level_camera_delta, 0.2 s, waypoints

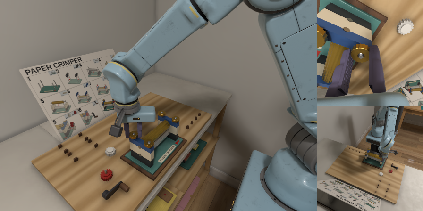R -81 345 398, 0 100 0, -100 0 -8, 25. Camera 1277, 1 52 85, 100 -2 0

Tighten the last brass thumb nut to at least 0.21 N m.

R501501507500559501475
